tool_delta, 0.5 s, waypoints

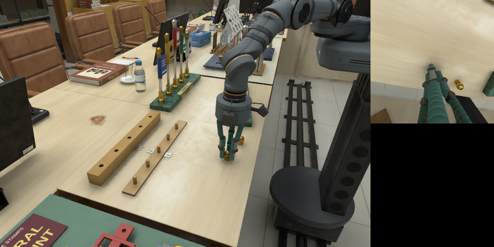R 140 511 663, 0 100 0, -63 0 77, 21. Base. Camera 535, 0 52 86, 100 0 0

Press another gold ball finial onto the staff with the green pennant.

R499500479500500500489
